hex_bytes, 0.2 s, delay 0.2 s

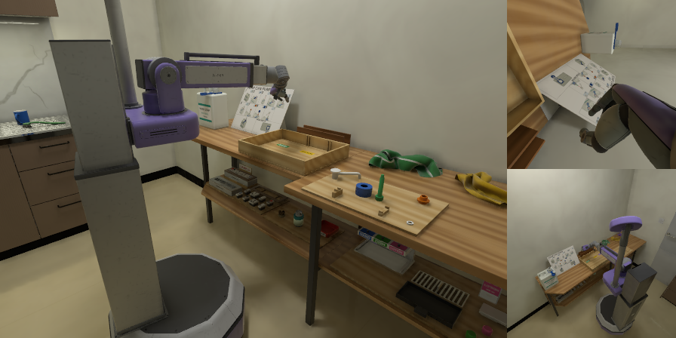R 153 240 1549, 57 64 52, -66 -1 75, 11, tips 15 26 122, 15 69 123, 6 36 87, -8 32 78, -19 32 70. Base. Camera 1254, -1 37 93, 100 2 0

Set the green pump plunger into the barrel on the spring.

8614D18068E57F48CCE04800800800800800800800800800800800800800800800800800800
